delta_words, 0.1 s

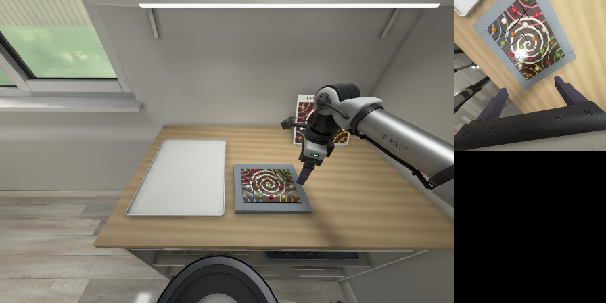R 237 361 322, 0 100 0, 39 0 92, 95. Base. Head -8 42. Camera 535, 0 67 74, 100 0 0

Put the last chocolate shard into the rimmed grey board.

R left 2 up 8 away 3 tipaway 0 open 15 B500500500
